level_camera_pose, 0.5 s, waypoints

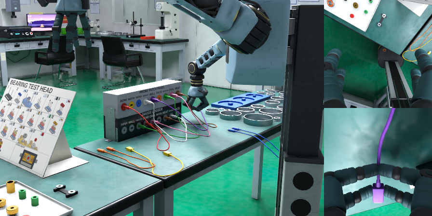R 171 497 1948, 1 100 -1, -90 0 -45, 0, tips 19 -4 107, 19 6 107, -19 13 107, -19 -13 107. L -237 95 1095, 0 100 0, 20 0 98, 112, tips 19 66 131, 19 -66 131, -19 -66 131, -19 66 131. Base. Camera 538, 0 24 97, 100 0 0
R543624737501600499410500455000t500500500i500500500m500500500r500500500 L441524524500600500520500598112t500500500i500500500m500500500r500500500 B500500500

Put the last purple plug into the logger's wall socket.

R539595727502600500471500404000t500514486i500480478m500479480r500521480
